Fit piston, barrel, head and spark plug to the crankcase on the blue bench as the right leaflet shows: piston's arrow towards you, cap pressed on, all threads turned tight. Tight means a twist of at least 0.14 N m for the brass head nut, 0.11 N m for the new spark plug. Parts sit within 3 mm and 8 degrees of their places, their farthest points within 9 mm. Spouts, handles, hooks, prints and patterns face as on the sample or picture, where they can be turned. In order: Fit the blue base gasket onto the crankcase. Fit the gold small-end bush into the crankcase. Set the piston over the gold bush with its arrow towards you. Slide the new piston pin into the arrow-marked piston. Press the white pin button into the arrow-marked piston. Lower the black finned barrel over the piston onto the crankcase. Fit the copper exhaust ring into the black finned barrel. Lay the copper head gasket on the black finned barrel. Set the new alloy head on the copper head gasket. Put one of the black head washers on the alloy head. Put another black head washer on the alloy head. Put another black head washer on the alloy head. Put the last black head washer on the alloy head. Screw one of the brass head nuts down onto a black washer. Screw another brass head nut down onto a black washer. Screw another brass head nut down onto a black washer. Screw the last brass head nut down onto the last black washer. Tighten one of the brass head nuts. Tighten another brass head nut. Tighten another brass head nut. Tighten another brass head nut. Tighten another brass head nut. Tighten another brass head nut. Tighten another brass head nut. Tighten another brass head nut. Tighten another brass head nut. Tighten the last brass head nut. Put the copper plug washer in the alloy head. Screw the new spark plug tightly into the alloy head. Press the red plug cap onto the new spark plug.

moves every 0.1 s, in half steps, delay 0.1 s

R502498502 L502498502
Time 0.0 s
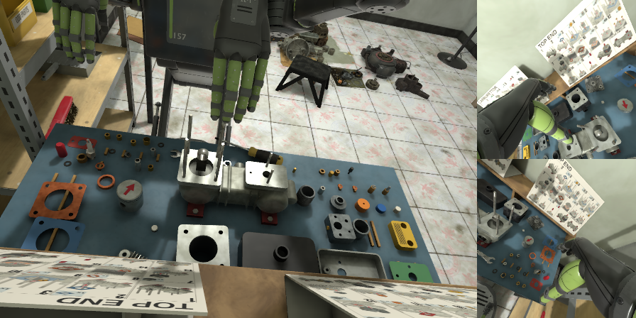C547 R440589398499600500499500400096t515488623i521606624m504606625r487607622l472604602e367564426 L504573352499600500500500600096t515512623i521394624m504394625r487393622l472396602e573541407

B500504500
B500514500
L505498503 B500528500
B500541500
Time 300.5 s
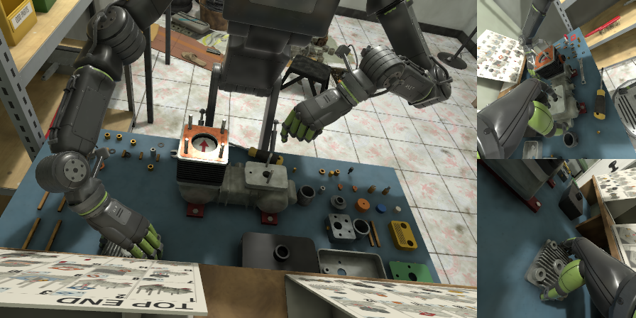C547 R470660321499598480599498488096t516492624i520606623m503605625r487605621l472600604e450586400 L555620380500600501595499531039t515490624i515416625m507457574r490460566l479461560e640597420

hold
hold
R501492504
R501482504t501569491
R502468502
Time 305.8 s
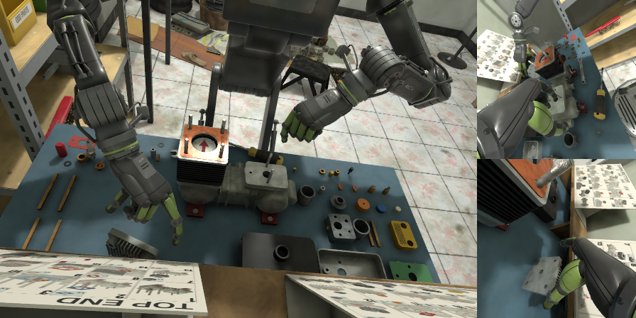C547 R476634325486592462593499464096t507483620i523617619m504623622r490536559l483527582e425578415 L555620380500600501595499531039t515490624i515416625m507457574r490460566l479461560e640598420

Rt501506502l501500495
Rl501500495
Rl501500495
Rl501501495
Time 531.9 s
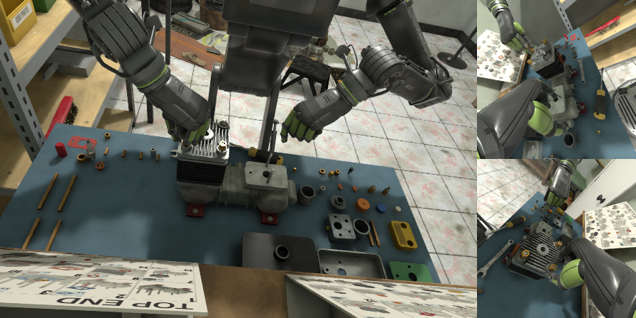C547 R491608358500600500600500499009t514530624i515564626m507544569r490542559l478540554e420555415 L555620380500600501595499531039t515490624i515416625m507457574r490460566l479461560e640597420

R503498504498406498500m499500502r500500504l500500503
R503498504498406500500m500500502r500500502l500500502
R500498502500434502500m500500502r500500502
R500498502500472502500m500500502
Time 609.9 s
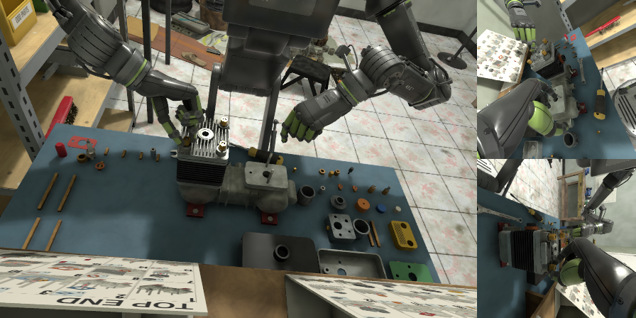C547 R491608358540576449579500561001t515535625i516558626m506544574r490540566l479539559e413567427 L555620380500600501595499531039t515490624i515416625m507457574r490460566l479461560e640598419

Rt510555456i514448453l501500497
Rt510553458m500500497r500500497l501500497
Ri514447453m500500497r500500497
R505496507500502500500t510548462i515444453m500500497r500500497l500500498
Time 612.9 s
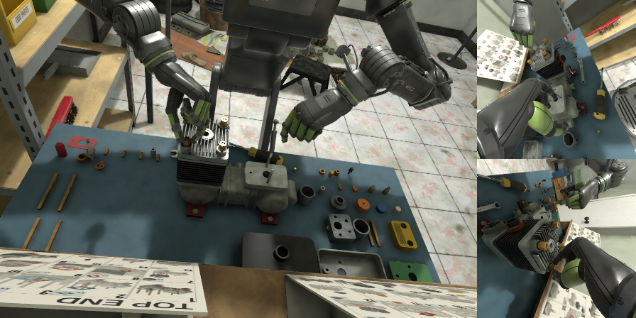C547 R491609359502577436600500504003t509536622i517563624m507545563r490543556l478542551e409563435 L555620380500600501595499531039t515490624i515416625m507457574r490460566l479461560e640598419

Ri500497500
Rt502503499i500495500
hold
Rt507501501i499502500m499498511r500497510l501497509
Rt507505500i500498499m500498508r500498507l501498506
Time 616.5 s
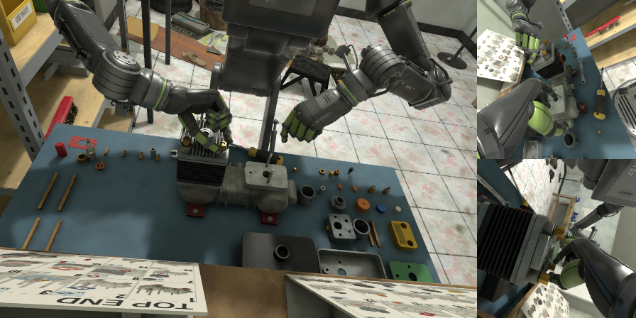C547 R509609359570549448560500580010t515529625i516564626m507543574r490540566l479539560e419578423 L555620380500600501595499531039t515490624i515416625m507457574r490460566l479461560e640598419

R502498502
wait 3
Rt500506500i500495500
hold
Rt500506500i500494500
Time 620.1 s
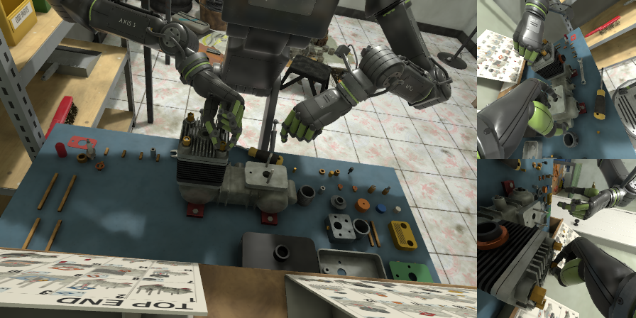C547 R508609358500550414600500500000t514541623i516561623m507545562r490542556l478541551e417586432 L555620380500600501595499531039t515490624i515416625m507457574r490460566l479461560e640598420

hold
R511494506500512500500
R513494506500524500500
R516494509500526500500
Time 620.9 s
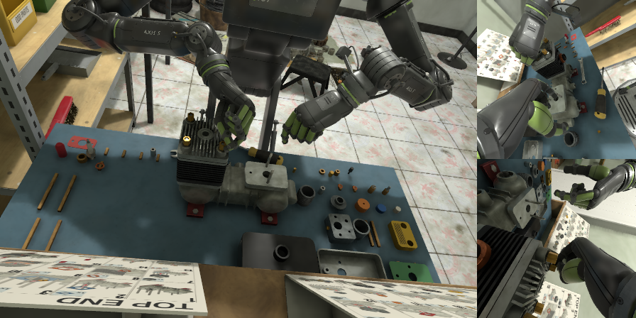C547 R511609357480550416597499477000t509558614i518551621m507546561r490543556l478541551e427598429 L556620380500600501595500531039t515490624i515416625m507457574r490460566l479461560e640598420

Rt507498504i500497499m500497511r500497509l501498508
Rt511521487i505477484m500499507r500499504l500499503
Rt507490506i498508503r500500502l500500502
Rt506484507i498510503m500500504r500500502
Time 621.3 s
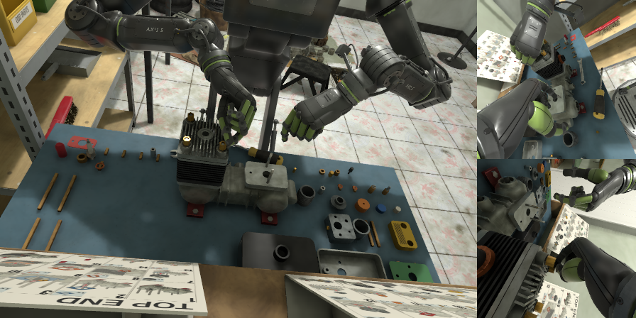C547 R510609359480550415597499477000t509556618i518552622m506544568r490540564l479539558e427598429 L556620381500600501595500531039t515490624i515416625m507457574r490460566l479461560e640598420

Rt507479506i498512503m500500504
Rt507476505i498510502
Rt507476505
Rt507481503i499503501m500500502
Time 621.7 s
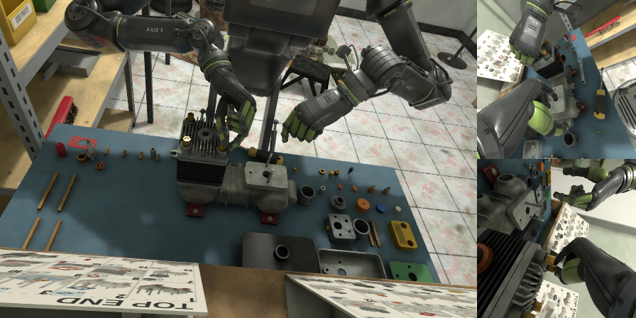C547 R510608358480549415597499476000t509544621i516562625m506544571r490540566l479539560e427597429 L556620380500600501595500531039t515490624i515416625m507457574r490460566l479461560e640598419

Rt509482503
Rt506492501
Rt500501500m500499501
Rt498505500
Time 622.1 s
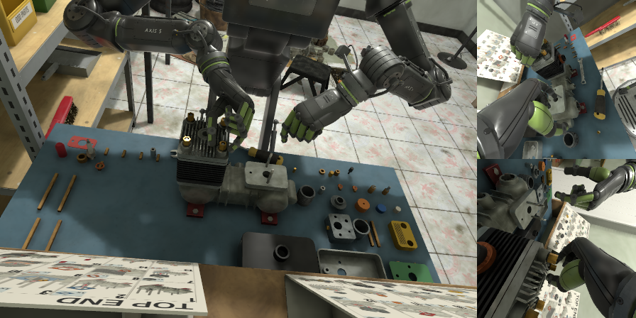C547 R509609358479550416597500476016t517524624i515565626m506544573r490540566l479539560e426597429 L555620380500600501595499531039t515490624i515416625m507457574r490460566l479461560e640598419

Rt498505500
hold
hold
R498490502500488500500
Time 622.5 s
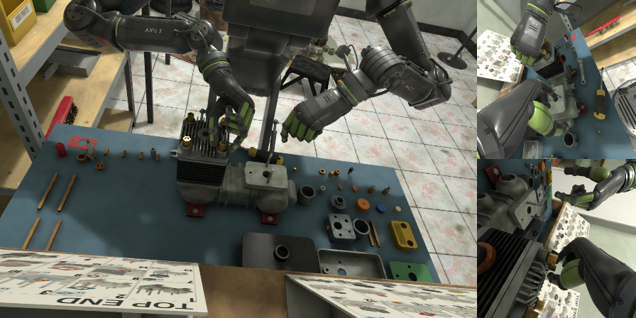C547 R509609358479550416597500476010t515529625i515565626m506543574r490540566l479539560e426597429 L555620380500600501595499531039t515490624i515416625m507457574r490460566l479461560e640598419

R495480505502474500500
R487478509504460501500
R482480514504452499500
R480484514502460498500
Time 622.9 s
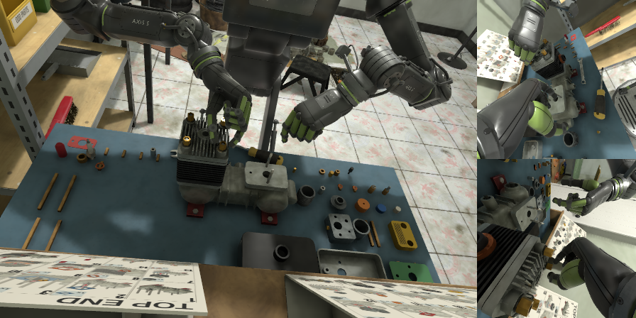C547 R509606359494551414600501494010t515529625i515565626m506543574r490540566l479539560e419588431 L556620380500600501595500531039t515490624i515416625m507457574r490460566l479461560e640598419

R484492513502470498500
R486498513502474500500e477434509
R486498513502474500500e481434506
R484498511502478500500e487450507
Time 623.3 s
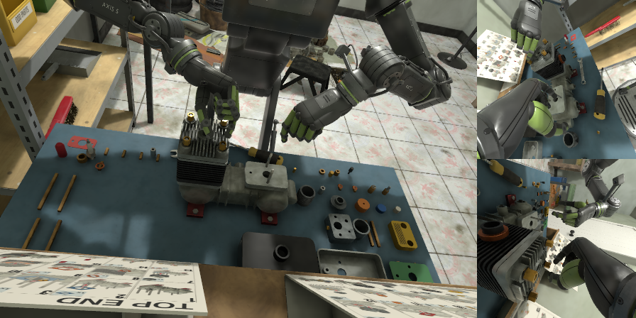C547 R506605362519552417597500523010t515529625i515565626m506543574r490540566l479539560e410568435 L555620380500600501595499531039t515490624i515416625m507457574r490460566l479461560e640598419

R486498511502480500500e491468508
R488498511502480500500e494490511
R488496511502480500500e496504513
R490498512502478500500e496512513
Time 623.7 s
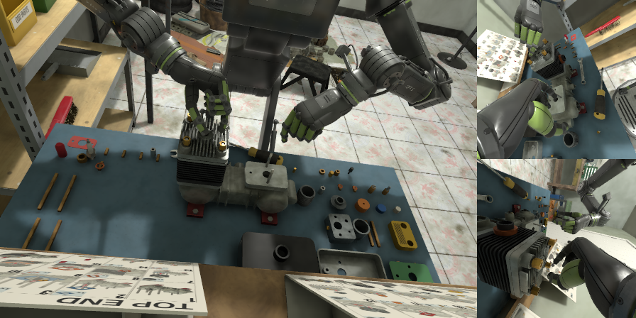C547 R503605365532553422593499538010t515529625i515565626m506543574r490540566l479539560e408564438 L555620380500600501595499531039t515490624i515416625m507457574r490460566l479461560e640598419

R492496512500478500500e502518508
R485498515502470500500e502520508
R474500521504454501500
R468498525504446499500
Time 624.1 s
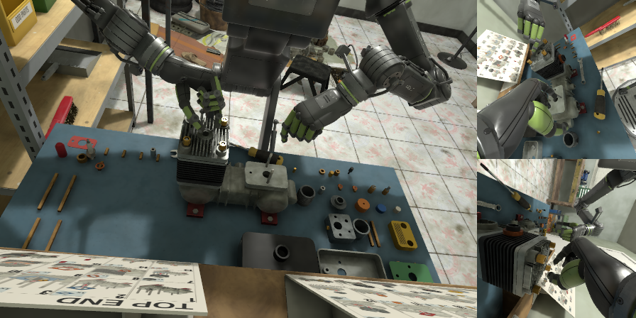C547 R501605367545554429585498553010t515529625i515565626m506543574r490540566l479539560e408567440 L555620380500600501595499531039t515490624i515416625m507457574r490460566l479461560e640598419

R469496527504444497500
R470496524504446499500
R474496521502452500500
R481498516502460502500
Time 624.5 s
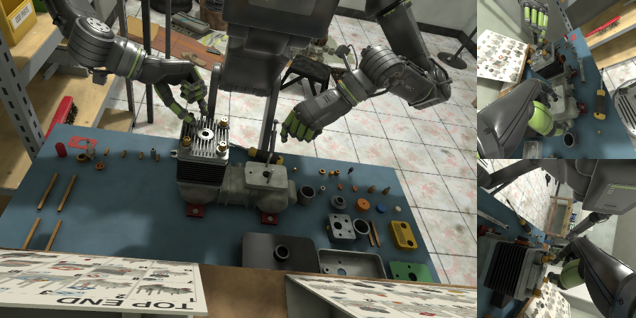C547 R493604374572555457553496585010t515529625i515565626m506543574r490540566l479539560e411571435 L555620380500600501595499531039t515490624i515416625m507457574r490460566l479461560e640598419

R486500513502470502500
R493500507502482502500
R499498504
hold
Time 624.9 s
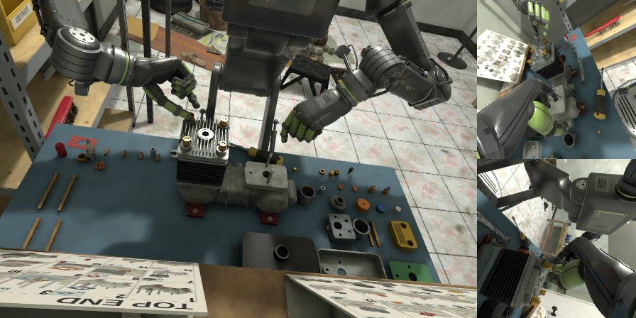C547 R491604376579555473536494593010t515529625i515565626m506543574r490540566l479539560e413572431 L555620380500600501595499531039t515490624i515416625m507457574r490460566l479461560e640598419

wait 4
R502498502
hold
hold
R502500502496500493500
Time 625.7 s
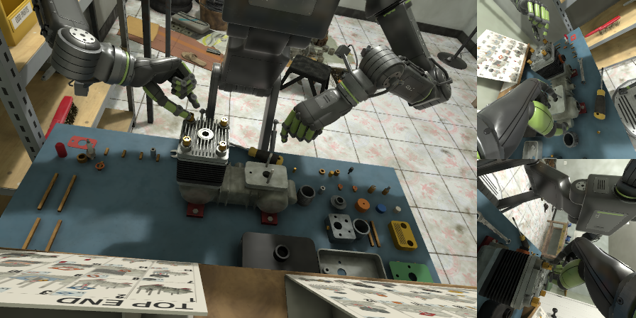C547 R491604376579555473536495593010t515529625i515565626m506543574r490540566l479539560e413572431 L555620380500600501595499531039t515490624i515416625m507457574r490460566l479461560e640598419

R500502502493500487500
R498508502494500491500
R500516502e504516501
R502518502e506520501
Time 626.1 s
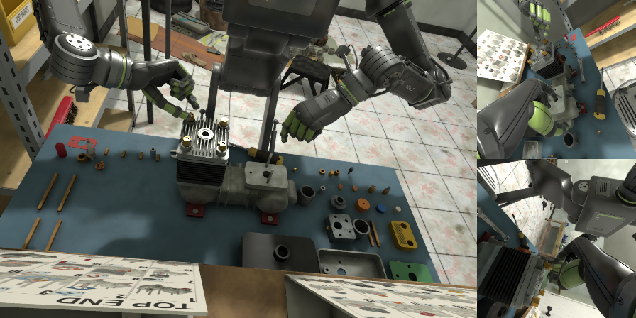C547 R491605376582549471536495593010t515529625i515565626m506543574r490540566l479539560e412573432 L555620380500600501595499531039t515490624i515416625m507457574r490460566l479461560e640598419

R502516502e506518501
R502510502
hold
hold
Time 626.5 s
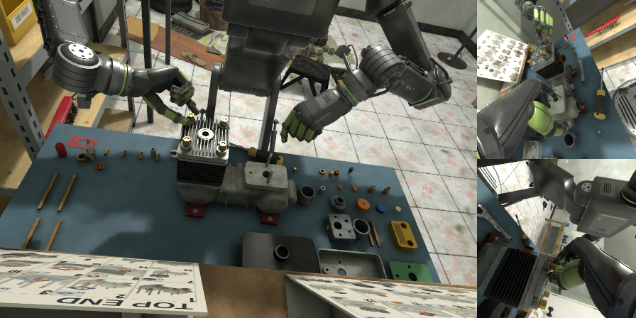C547 R491609376582549471536495593010t515529625i515565626m506543574r490540566l479539560e413577432 L555620380500600501595499531039t515490624i515416625m507457574r490460566l479461560e640598419

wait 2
Rt500505500i501494500
Re502508500
Rt500505500i501493500
Rt500505500i500498500e504512501
Rt500505500i500498499
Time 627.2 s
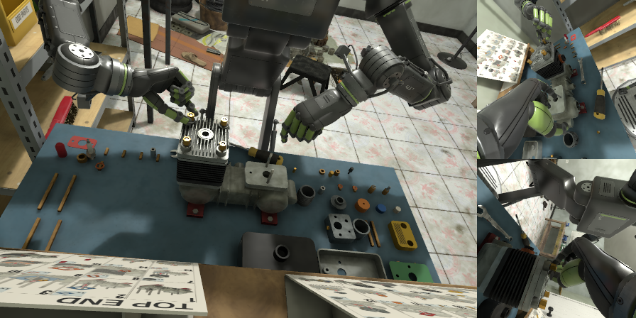C547 R491609376582549471536495593003t515534625i516560626m506543574r490540566l479539560e414578432 L555620380500600501595499531039t515490624i515416625m507457574r490460566l479461560e640598419

Rt502522491i504474489m500500499r500500499l500500499
Rt506542475i510455471m500500497r500500497l500500497
Rt510553457i514446451l501500497
Ri513447452m500500497r500500497
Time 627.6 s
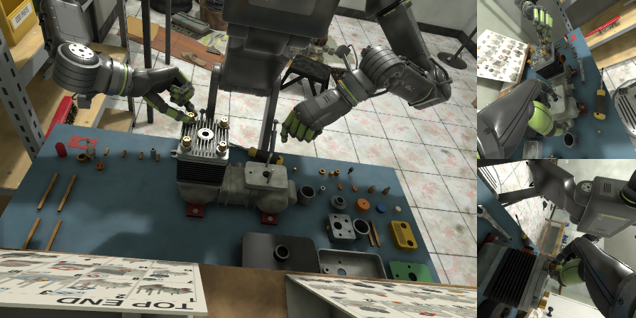C547 R491609376582549471536495593000t515537624i517558626m506543572r490540564l478539558e414579433 L555620380500600501595499531039t515490624i515416625m507457574r490460566l479461560e640598419

R501496506500502500500t510551459m500500497r500500497l501501498
R502496512502510500500t509547463i515443451m500500497l501500498
R503496518500522500500t509545465i516441450m500500497r500500497l500500498
R503494518500528500500
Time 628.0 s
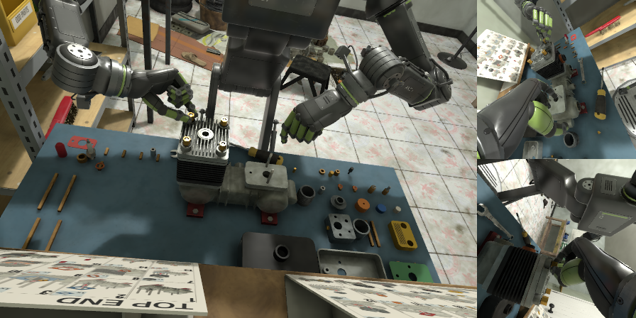C547 R491609375580549466542495591000t516542622i515563625m507544568r490540561l479540555e412577436 L555620380500600501595499531039t515490624i515416625m507457574r490460566l479461560e640598420

R505496517500528500500m500500497r500501497l500500498
R505496517500526500500
R507496517502526500500t508545465m500500497r500501498l500501498
R507496517502528498500
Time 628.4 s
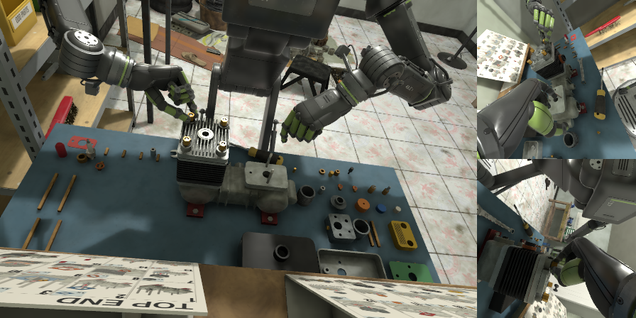C547 R490609375570549449561496579000t516542622i515562625m507544565r490541558l479540553e408573445 L555620380500600501595499531039t515490624i515416625m507457574r490460566l479461560e640598420

R507496517500528498500
R509494517500528500500i516441449m500501499r500501499l500501499
R509494517502528500500
R509494515500528500500
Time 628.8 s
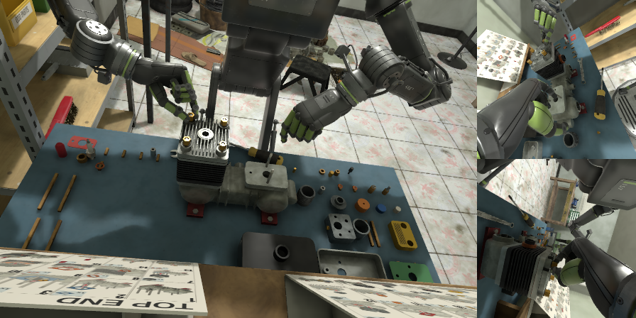C547 R491609375559549436575495566000t515542622i515562625m507544563r490541557l478541552e406569450 L555620380500600501595499531039t515490624i515416625m507457574r490460566l479461560e640598420

R511494514500528498500i516442450r499501499
R511494514500528498500
R511494514500526500500
R511494512500516500500
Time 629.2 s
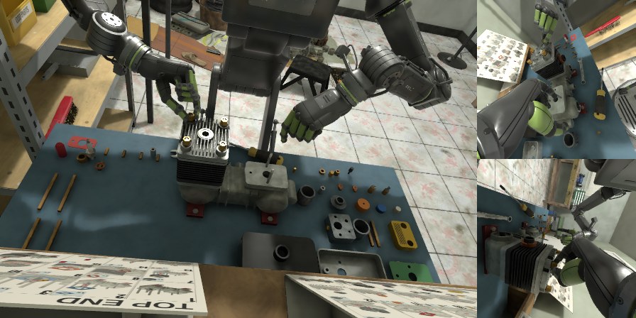C547 R491609376543549424588494546000t514541622i515562625m507545563r490543556l478542551e404563455 L555620380500600501595499531039t515490624i515416625m507457574r490460566l479461560e640598420

hold
hold
R508494511506506501500
R510494510511514504500
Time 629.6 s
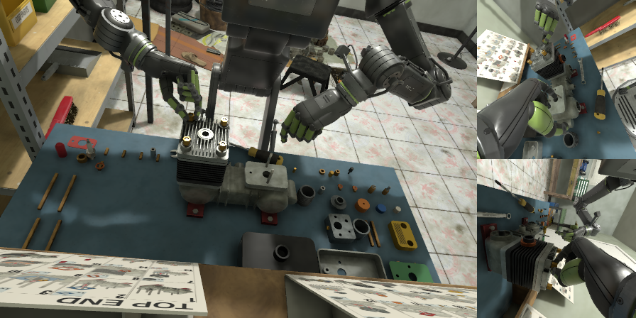C547 R491609376539550422591494542000t514541622i515562625m507545563r490543556l478542551e404562455 L555620380500600501595499531039t515490624i515416625m507457574r490460566l479461560e640598420

R510494510511516504500
R510492510511516504500t511546464i516442452
R510492510513516504500
R510492510513516502500
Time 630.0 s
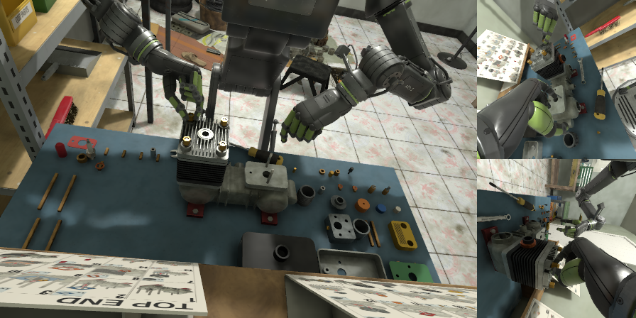C547 R491610376529557423595495531000t514541622i515562624m507545563r490543556l478542551e404561455 L555620380500600501595499531039t515490624i515416625m507457574r490460566l479461560e640598420

R511494516508510500500t510547461i515443454
Rt510543464i514446456
hold
Rt513528476i513451458
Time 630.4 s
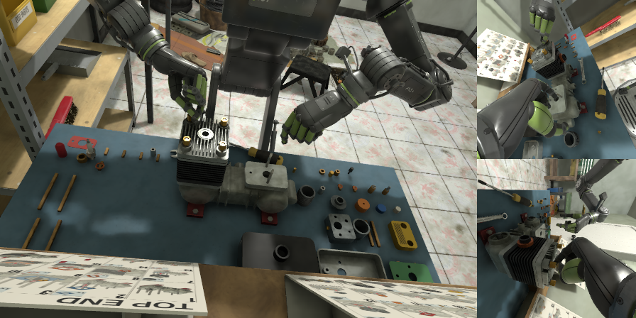C547 R493609375522561424597494523000t510558614i517554623m507546562r490543556l478542551e404561453 L556620380500600501595499531039t515490624i515416625m507457574r490460566l479461560e640598420

Rt505485511i498508503m500497512r501498510l501497509
Rt507500503i501492497m500497511r500498509l501498507
Rt509513494i503483490m500499505r500499503l500500502
Rt508505497i502486493m500500503r500500501l500500501
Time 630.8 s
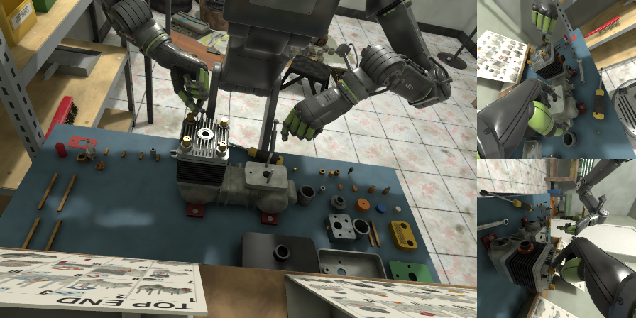C547 R492609378522561424597494524000t509554619i518552623m507543567r490540563l479539558e404561455 L555620381500600500595500531039t515490624i515416625m507457574r490460566l479461560e640598420

Rt506487504i499501500m500500503r500500502
Rt506476507i498512503r500500502l500500502
Rt505475506i497514503r500500502l501500502
R493502495i498512503m500500502
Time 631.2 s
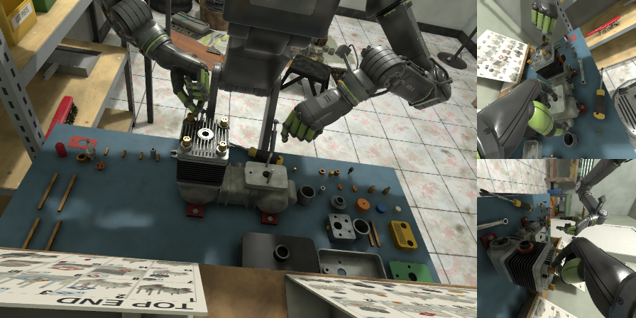C547 R493609378522561424597494524000t509552618i518553623m507544569r490540565l478539558e404561454 L556620381500600501595500531039t515490624i515416625m507457574r490460566l479461560e640598419

Rt506474506m500500502
Rt507472508m500500502
Rt508472507m500500502
Rt509473506i499500500m500500502
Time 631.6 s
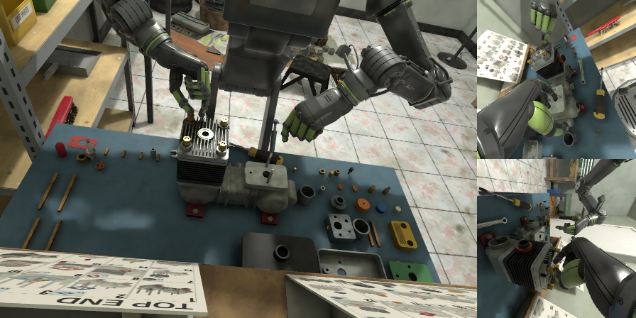C547 R493608378523561424597494524000t511541620i516565626m507544572r490540566l479539560e404561454 L556620381500600501595500531039t515490624i515416625m507457574r490460566l479461560e640598419

Rt511472506
Rt511470506
Rt513469505
Rt513469505
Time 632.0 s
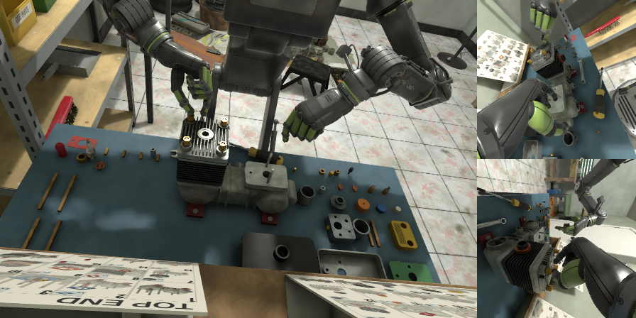C547 R494607378523561424597494524002t512537622i515565626m507544574r490540566l479539560e404561454 L556620381500600500595500531039t515490624i515416625m507457574r490460566l479461560e640598419

Rt514469504
Rt515469504
Rt515468503
Rt516467503
Rt516466503
R482514493t517465502
R482502491502492502500t517464502
R480490490502480502500t517463502
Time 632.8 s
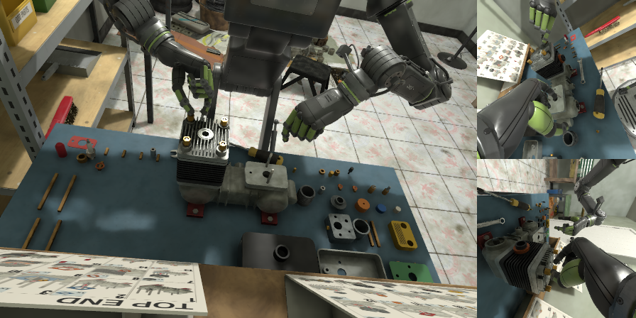C547 R494606378524560424597494526004t515535623i515565626m507544574r490540566l479539560e404560454 L556620381500600500595500531039t515490624i515416625m507457574r490460566l479461560e640598419

R477492488502466500500t515464501
R481498487500454498500t505478501
R495494493497446496500t491516500
R499492496497442496500t489525500e515538450
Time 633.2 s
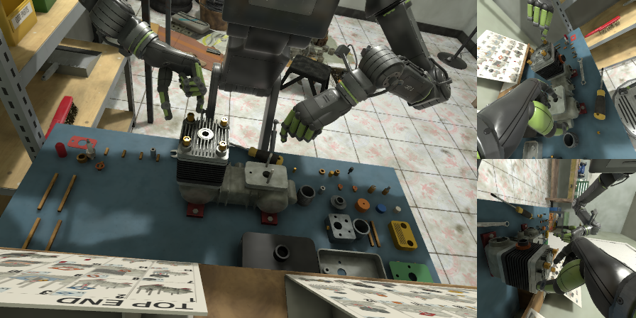C547 R491605376541560432588494547037t530502625i515565626m507544574r490540566l479539560e404563452 L555620380500600501595499531039t515490624i515416625m507457574r490460566l479461560e640598419

R500494498497442496500t490521499e519536441
R499496496497442496500t494511499
R497500496498442498500t497505499
R495500495498442498500
